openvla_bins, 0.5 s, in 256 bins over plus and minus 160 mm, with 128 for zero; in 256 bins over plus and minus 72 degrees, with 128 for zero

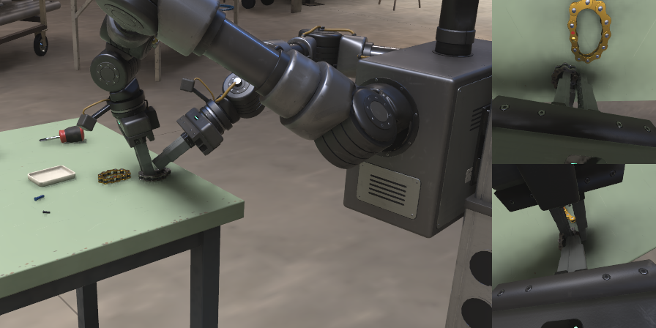R -164 -4 1299, -78 63 -6, -35 -35 87, 0. L -190 9 1299, 20 87 44, -35 -36 87, 13. Camera 503, 4 -93 -37

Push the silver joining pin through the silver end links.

128 128 128 128 128 128 6 129 128 128 128 128 128 13
